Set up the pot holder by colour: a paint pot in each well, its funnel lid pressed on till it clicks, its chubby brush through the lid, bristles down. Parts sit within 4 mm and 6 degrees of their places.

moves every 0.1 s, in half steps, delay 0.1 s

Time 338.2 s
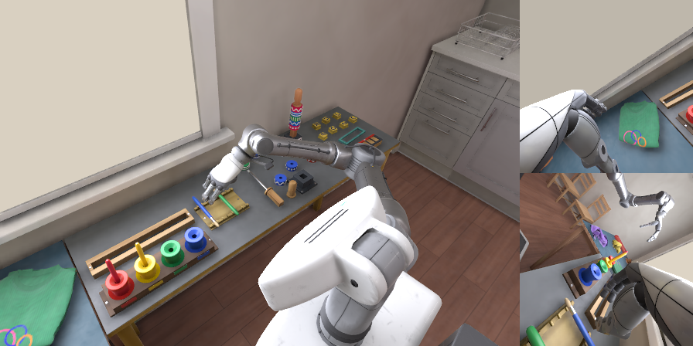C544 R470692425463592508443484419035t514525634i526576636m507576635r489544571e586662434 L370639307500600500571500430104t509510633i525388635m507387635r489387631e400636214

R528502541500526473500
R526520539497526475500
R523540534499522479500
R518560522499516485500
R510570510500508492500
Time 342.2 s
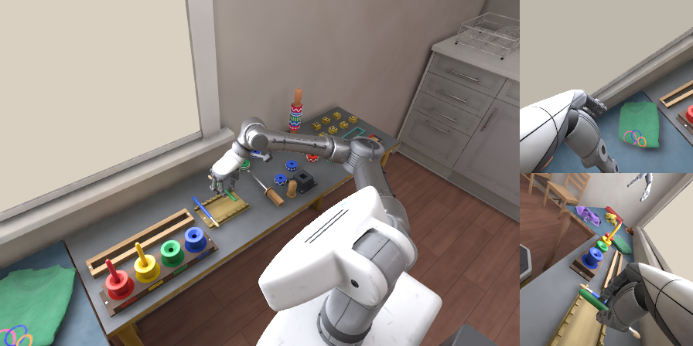C544 R476696433493600502420495441009t516535634i527560636m507561635r489545565e584657435 L370639307500600500571500430104t509510633i525388635m507387635r489387631e400636214

R471476463467514491500
R473476463467514493500
R473476465467514493500
R473478465467514493500
R473478463467516493500
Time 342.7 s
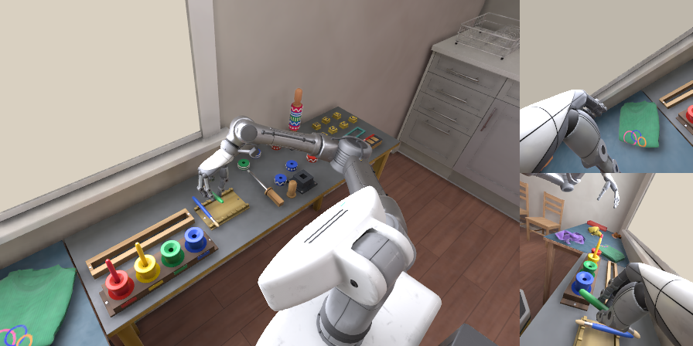C544 R468690422500596471412486455009t516535634i527560636m507561635r489545565e575657437 L370639307500600500571500430104t509510633i525388635m507387635r489387631e400636214

R473480463467516493500
R475480464467514493500
R473480463465514492500
R473480463465514492500
R475480464467514493500
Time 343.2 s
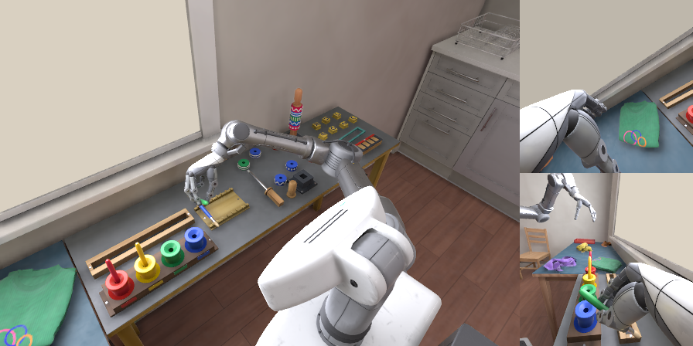C544 R460684411501581442405482474009t516535634i527560636m507561635r489545565e569661436 L370639307500600500571500430104t509510633i525388635m507387635r489387631e400636214

R475480464467516493500
R476480462467516493500e486512497
R476480462467514493500
R476480462467516493500
R476482462465516492500
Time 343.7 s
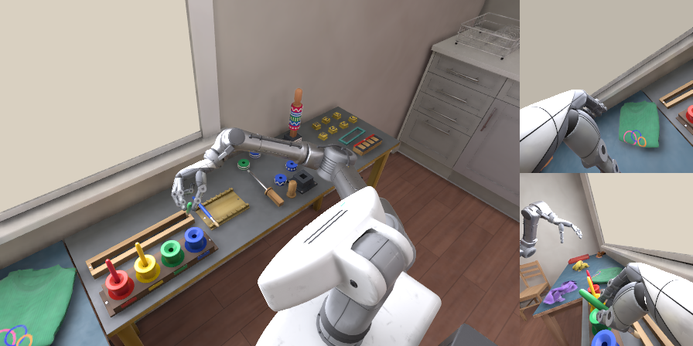C544 R452678400497559419401484493009t516535634i527560636m507561635r489545565e566665435 L370639307500600500571500430104t509510633i525388635m507387635r489387631e400636214

R476480462467514493500
R476480462467514493500
R476482460467516493500
R476482460467516493500
R479486465469514493500t500508498r500501499e493508496
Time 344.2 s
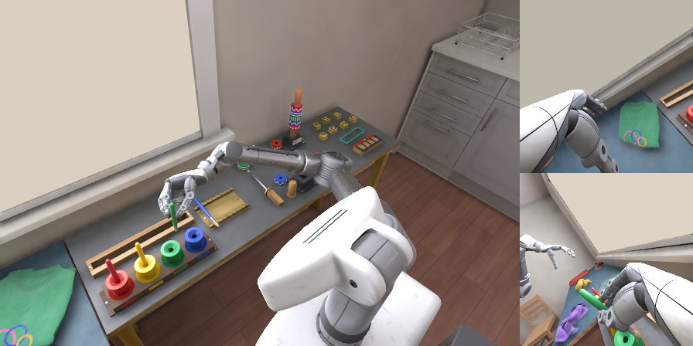C544 R444672389488531406401493511009t516535634i527560636m507561635r489545565e564670433 L370639307500600500571500430104t509510633i525388635m507387635r489387631e400636214

R484496470475512494500e493508496
R490508481484508496500
R496520491492504498500
R501518496
hold
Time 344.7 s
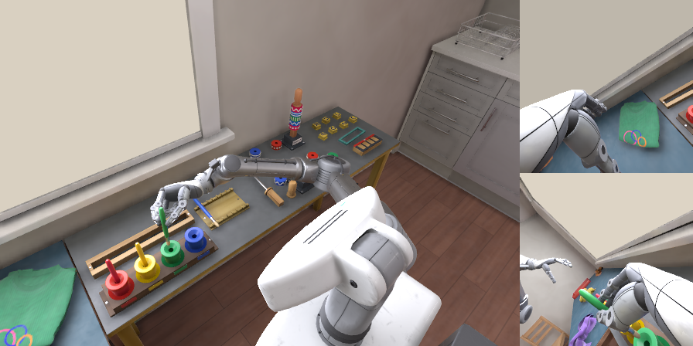C544 R440673383482516403402500519009t516535635i527560636m507561635r489546564e563673432 L370639307500600500571500430104t509510633i525388635m507387635r489387631e400636214

R504500499500500500500t500508498m500497498
Rt500508498
R502498500t500508498
Rt500508498
R502500500t500508498
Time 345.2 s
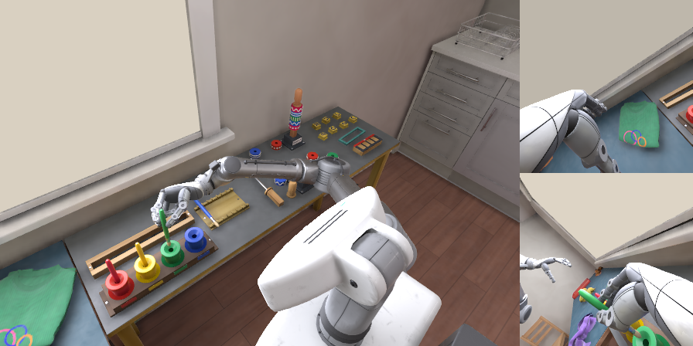C544 R440674383482516403402500519009t516535635i527560636m507561635r489546564e563674432 L370639307500600500571500430104t509510633i525388635m507387635r489387631e400636214

R502506500498500498500t500508498
R500516500497500495500t500508498
R500524500497500495500t500508498
R500530500t500508498m500497499
R500532498498500498500t500508498
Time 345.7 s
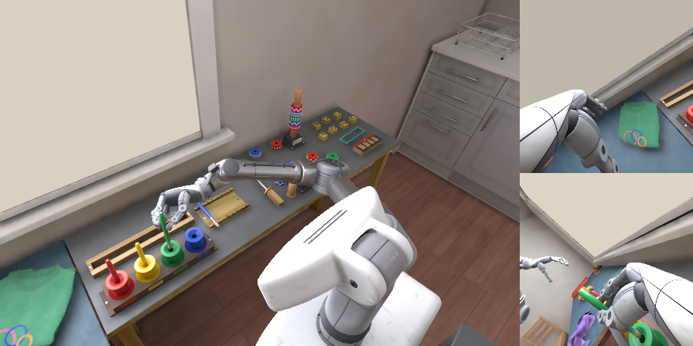C544 R440678383482514403402503519009t516535635i527560636m507561635r489546564e562675431 L370639307500600500571500430104t509510633i525388635m507387635r489387631e400636214

R502534498t500508498
R504536501t500508498
R502534500t500508498
R502534498t500508498
R502534500
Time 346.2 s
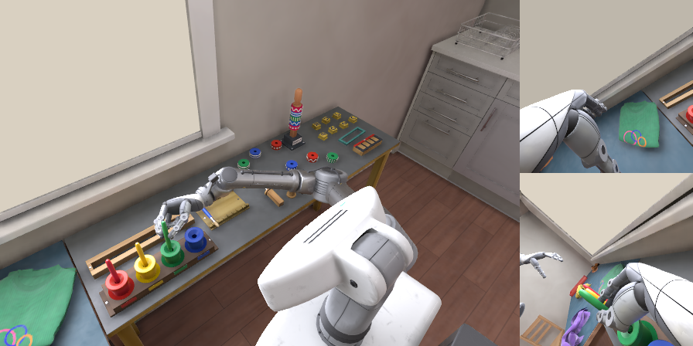C544 R440688383482514403402504519009t516535635i527559636m507561635r489546564e562682428 L370639307500600500571500430104t509510633i525388635m507387635r489387631e400636214

R502528500e495512493
R502522498
R502512498502500500500
hold
R504500501
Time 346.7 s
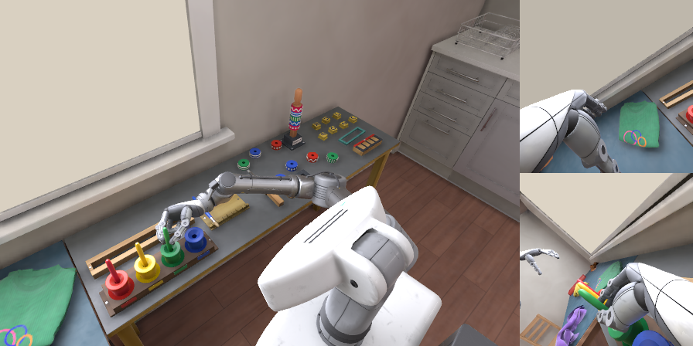C544 R440694383482514403402504519009t516535634i527560636m507561635r489546564e562685426 L370639306500600500571500430104t509510633i525388635m507387635r489387631e400636214

hold
Rt500505499i499496499m500498499
Rt500502500i500499500m500499500
Rt500499500i500501500m500501500
hold
Rt500499500i500501500m500501500
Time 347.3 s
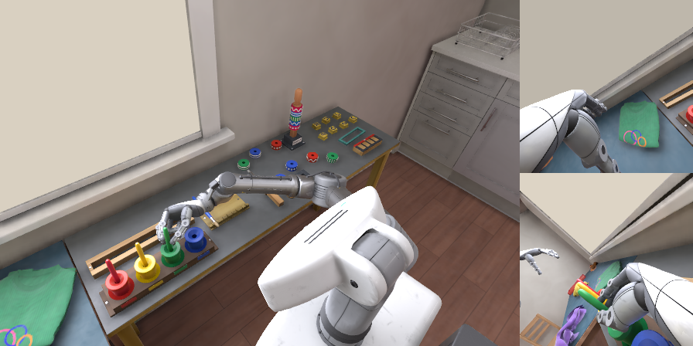C544 R440694383482514403402504519011t516534635i527561637m508562635r489546564e562685426 L370639307500600500571500430104t509510633i525388635m507387635r489387631e400636214

Rt500499500i500501500m500501500
Rt499497500i500503500m500504500
Rt499494499i499508499m500507500r500499503
Rt499494499i499511499m500508500r500498505
Rt500497500m499506500r500499505
Rt500500501i500504500r500499504
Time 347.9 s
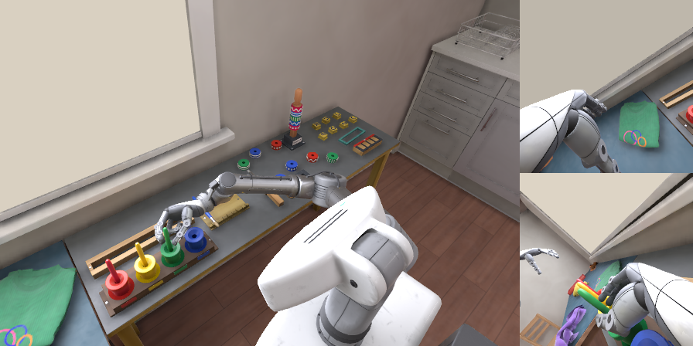C544 R440694383482515403402504519024t515528634i526568636m508569635r489544567e562685426 L370639307500600500571500430104t509510633i525388635m507387635r489387631e400636214

Rt500502500
Rr500500502
Rr500500501
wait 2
R504494511t500498500i500502500m500502500
R507490524t499496500i500504500m500504500
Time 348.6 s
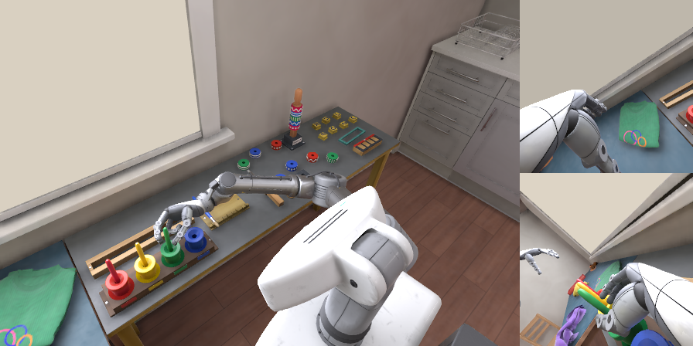C544 R440694383482515403402504518027t515529634i526572636m507573635r489544571e562685427 L370639307500600500571500430104t509510633i525388635m507387635r489387631e400636214

R510486539
R512484548503498503500
R513486544513492505500
R511490533521486507500
R512494529527482508500
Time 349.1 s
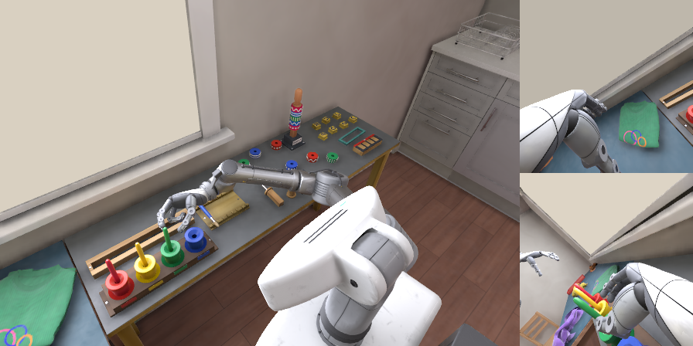C544 R442691393484519403401501516035t514525634i526576636m507576635r489544571e562683427 L370639307500600500571500430104t509510633i525388635m507387635r489387631e400636214

R511496531529482509500
R511494531531482507500
R511494531531482507500
R513494532529482509500
R513494532531480509500
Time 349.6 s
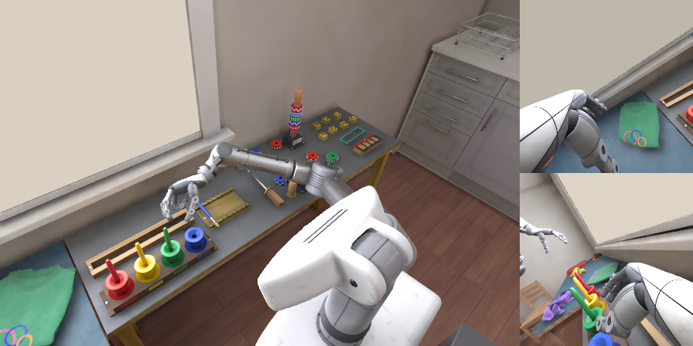C544 R445691402498544410400492499035t514525634i526576636m507576635r489544571e557676430 L370639307500600500571500430104t509510633i525388635m507387635r489387631e400636214

R512496529531480509500
R512496529531482509500e479468510
R514494530531482509500e481466510
R514494530531482509500
R514496528531482509500
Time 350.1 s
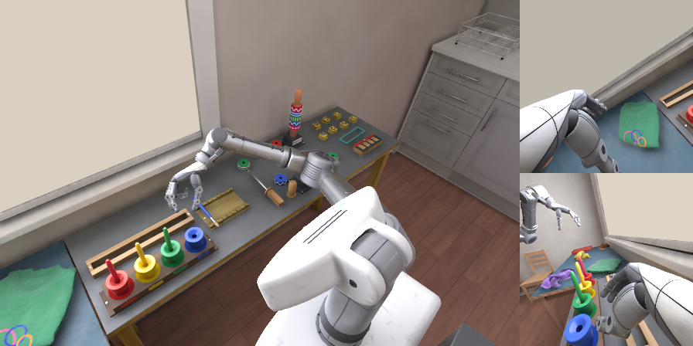C544 R448691411508568427403487478035t514525634i526576636m507576635r489544571e553668433 L370639307500600500571500430104t509510633i525388635m507387635r489387631e400636214

R514496528529480509500
R514496530529482507500
R512496529531482507500
R515498526531480509500
R515498526531482509500
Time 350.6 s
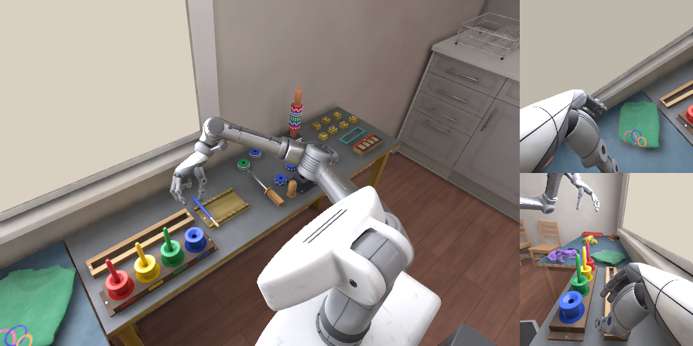C544 R452692421513586451410489458035t514525634i526576636m507576635r489544571e550662434 L370639307500600500571500430104t509510633i525388635m507387635r489387631e400636214

R516498528531482509500
R516504528529482509500
R513524525527482508500
R512546521525484508500
R509564514518490504500
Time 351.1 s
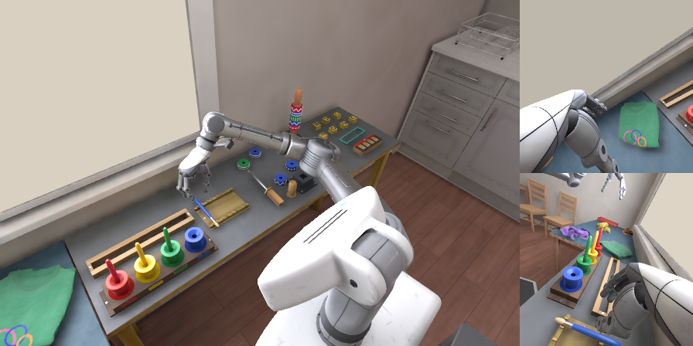C544 R455696430511598481421497439035t514525634i526576636m507576635r489544571e552660435 L370639307500600500571500430104t509510633i525388635m507387635r489387631e400636214

R506570508510496502500e501524494
R503554503
R504532501
R502514498
hold
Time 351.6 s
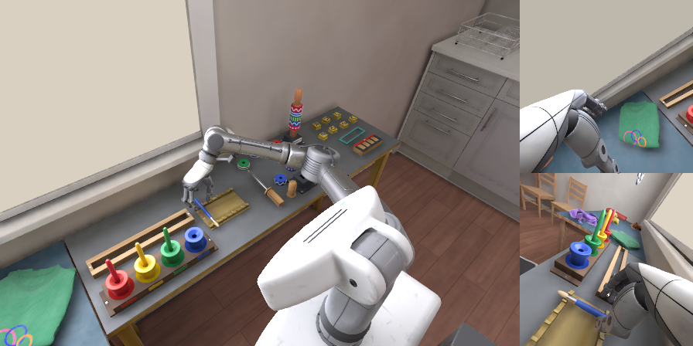C544 R456710432510599488423500437035t514525634i526576636m507576635r489544571e553664434 L370639307500600500571500430104t509510633i525388635m507387635r489387631e400636214

hold
hold
R502512500t501504500i500496500m500496500
R504524501t501506500i500494500m500495500
R504530499i500494500m500495500
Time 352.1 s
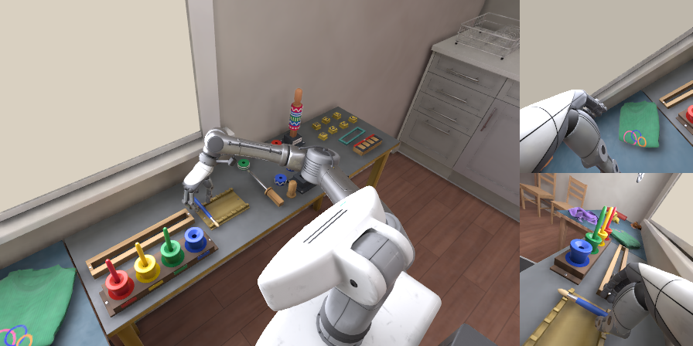C544 R456712432510599488422500437031t515527634i526574636m507574635r489544571e553665434 L370639307500600500571500430104t509510633i525388635m507387635r489387631e400636214

R502528498t501504500i500494500m500495500
R502516498t501504500i500494500m500495500
Ri500494500m500495500
Rt501504500i500494500m500495500
Rt501504500i500494500m500495500
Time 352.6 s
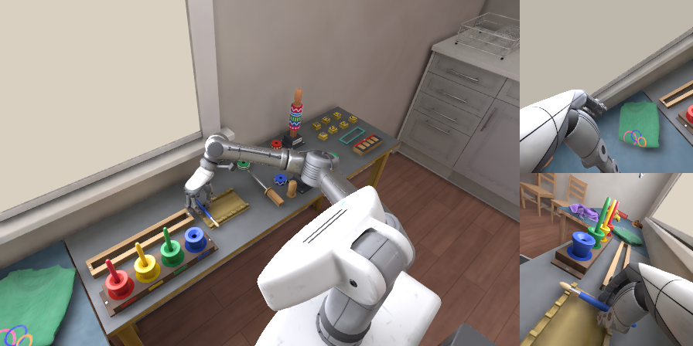C544 R456717432510599488423500437015t516534634i526565636m507566635r489544571e553668433 L370639307500600500571500430104t509510633i525388635m507387635r489387631e400636214

Rt501504500i499493500m500495500
Rt500499500i499498499m500495500
Rt500502500i499496499m500499500
Rt501507498i499495498m500498498r500500499
Rt501508498i499494498r500500497
